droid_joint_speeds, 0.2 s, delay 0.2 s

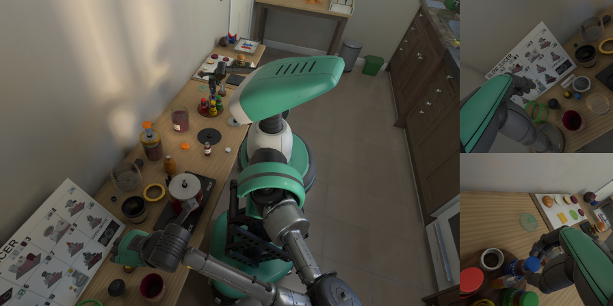R joints 107 120 -110 108 47 -65 69, 285 -671 105, 0 0 -100, 35 -94 0, 22, tips 15 29 124, 24 66 125, 6 65 125, -10 42 56, -22 42 51. L joints 77 115 -45 123 116 -71 -5, 345 391 355, 0 0 -100, -94 34 0, 96, tips 15 12 123, 21 -106 124, 4 -106 125, -13 -107 122, -28 -104 102. Torso joints 264. Base. Camera 165 607 996, 0 -66 -75, -100 -6 6

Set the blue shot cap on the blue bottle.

[0.20, 0.02, -0.16, -0.03, -0.08, -0.03, -0.04, 0.93, 0.000, 0.000, 0.000, 0.000, 0.000, 0.000, 0.000, 0.000, 0.000, 0.000, 0.000, 0.000, 0.000, 0.000, 0.000, -0.01, 0.01, -0.03, 0.01, -0.01, 0.02, 0.00, 0.00, 0.000, 0.000, 0.000, 0.000, 0.000, 0.000, 0.000, 0.000, 0.000, 0.000, 0.000, 0.000, 0.000, 0.000, 0.000, 0.008, 0.000, 0.000, 0.00]
